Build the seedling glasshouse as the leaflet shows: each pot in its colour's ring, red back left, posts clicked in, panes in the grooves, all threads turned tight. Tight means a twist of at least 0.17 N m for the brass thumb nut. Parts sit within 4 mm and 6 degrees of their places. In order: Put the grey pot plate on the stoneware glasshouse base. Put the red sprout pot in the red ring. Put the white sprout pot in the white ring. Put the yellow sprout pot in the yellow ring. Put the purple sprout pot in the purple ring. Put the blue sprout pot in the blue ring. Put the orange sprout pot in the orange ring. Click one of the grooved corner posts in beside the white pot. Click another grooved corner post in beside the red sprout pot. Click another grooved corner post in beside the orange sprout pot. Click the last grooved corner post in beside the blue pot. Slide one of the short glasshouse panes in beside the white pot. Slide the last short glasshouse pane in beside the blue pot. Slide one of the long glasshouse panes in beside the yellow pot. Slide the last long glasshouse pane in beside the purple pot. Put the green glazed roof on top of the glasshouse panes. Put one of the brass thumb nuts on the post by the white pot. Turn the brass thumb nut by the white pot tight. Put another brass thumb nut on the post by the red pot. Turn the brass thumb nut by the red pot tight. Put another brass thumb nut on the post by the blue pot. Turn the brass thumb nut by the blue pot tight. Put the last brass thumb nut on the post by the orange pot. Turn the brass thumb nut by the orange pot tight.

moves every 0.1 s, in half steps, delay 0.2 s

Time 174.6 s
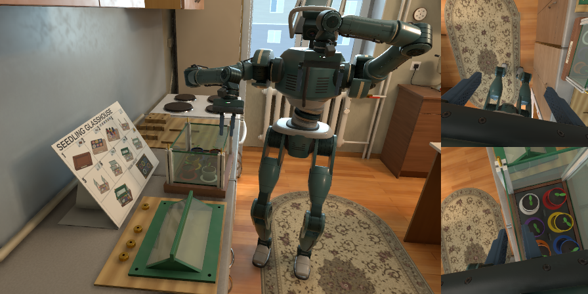C525 R505602499493591459401499514026e470565583 L581558492500600501406499533110e655514498

R500460500e500460500 L500460500e500458500
R500462500e500458500 L500462500e500460500
R500466500e500462502 L500466500e502462500
R500476500e500468502 L500476500e501468496
hold
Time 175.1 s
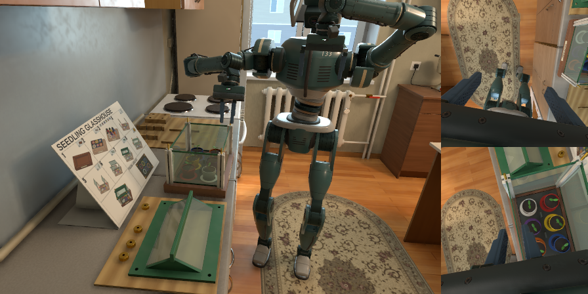C525 R505591499493591460401498514026e470554583 L581547492500600501406499533110e655503498

hold
hold
hold
hold
hold
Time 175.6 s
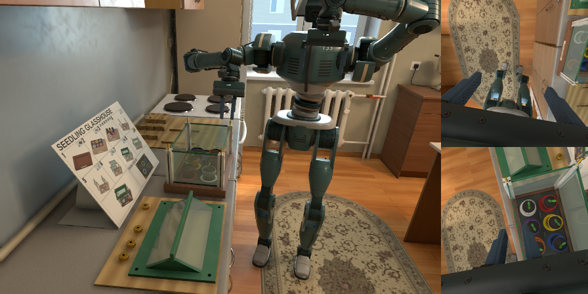C525 R505589499493591460401498514026e470552584 L581545492500600501406499533110e655501498

Re497480505
Re496460503
Re496456503
Re496464503
Re499462504 Le500494500
